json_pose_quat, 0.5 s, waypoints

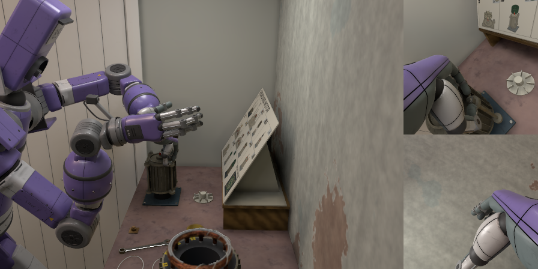R 545 -237 489, 83 53 18, 52 -85 10, 96, tips 15 -12 123, 21 106 124, 4 106 125, -13 107 122. L 513 182 158, -1 0 -100, -40 -92 0, 9, tips 17 -30 107, 18 -64 108, 6 -43 74, -10 -40 66. Base. Camera 525 -1099 747, 7 93 -35, 100 -8 0
{"right": {"position": [0.545, -0.237, 0.489], "rotation": [0.177, -0.607, -0.209, -0.746], "gripper": 0.096, "thumb": [0.015, -0.012, 0.123], "index": [0.021, 0.106, 0.124], "middle": [0.004, 0.106, 0.125], "ring": [-0.013, 0.107, 0.122]}, "left": {"position": [0.513, 0.182, 0.158], "rotation": [0.000, -0.979, 0.203, 0.003], "gripper": 0.009, "thumb": [0.017, -0.030, 0.107], "index": [0.018, -0.064, 0.108], "middle": [0.006, -0.043, 0.074], "ring": [-0.010, -0.040, 0.066]}, "base": [0.000, 0.000, 0.000]}

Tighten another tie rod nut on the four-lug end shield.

{"right": {"rotation": [0.176, -0.606, -0.210, -0.746]}, "left": {"gripper": 0.004, "thumb": [0.017, -0.030, 0.106], "index": [0.019, -0.055, 0.108], "middle": [0.006, -0.044, 0.074]}}
